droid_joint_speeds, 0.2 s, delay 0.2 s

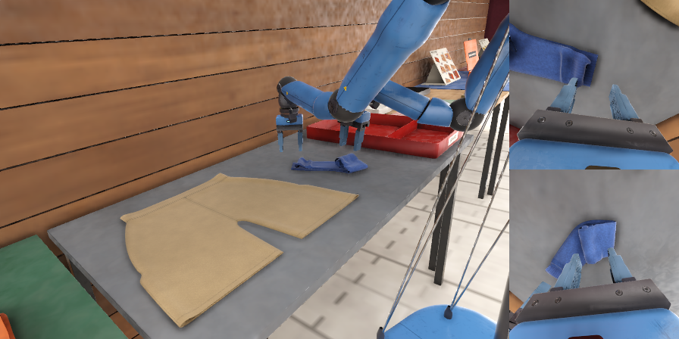R joints -32 15 101 -2 -109 -67, 471 18 93, 12 3 -99, -98 -13 -12, 50. L joints -6 36 64 0 -100 -33, 638 152 73, 0 0 -100, 63 77 0, 60. Torso joints 686. Base. Camera -341 856 458, 82 -45 -36, -51 -86 -8

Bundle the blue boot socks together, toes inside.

[0.00, -0.01, 0.01, 0.00, 0.00, 0.00, 0.41, 0.00, -0.01, 0.02, 0.00, -0.01, 0.00, 0.36, 0.000, 0.000, 0.000, 0.00]
